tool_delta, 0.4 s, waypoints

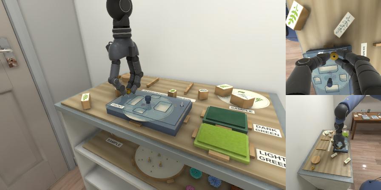R -68 205 496, -1 100 0, 68 1 73, 14, tips 0 -20 176, 15 17 178, -15 16 178. Camera 276, -2 43 90, 100 5 0

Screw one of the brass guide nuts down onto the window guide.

R500500498500500466512t500493500i500506500m500509500
